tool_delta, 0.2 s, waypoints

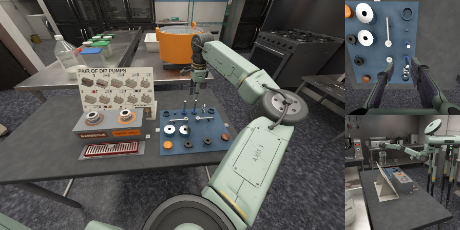R 119 372 552, 0 100 0, -9 0 100, 40. Base. Camera 1335, 0 69 72, 100 0 0

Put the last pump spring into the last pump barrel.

R447511525500499500500
